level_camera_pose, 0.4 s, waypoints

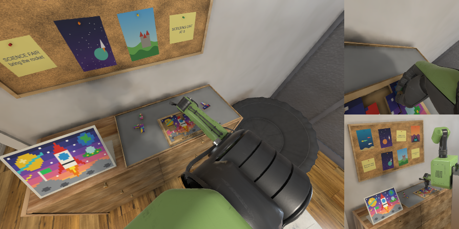R 104 672 538, 0 100 2, 50 -1 86, 5, tips 15 36 124, 24 56 125, 7 57 125, -10 41 63. Base. Head -40 52. Camera 713, 0 79 62, 100 0 0
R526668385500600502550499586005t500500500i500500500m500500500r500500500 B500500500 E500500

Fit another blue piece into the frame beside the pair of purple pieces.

R527669385500600502550499587006t500499500i500501500m500501500
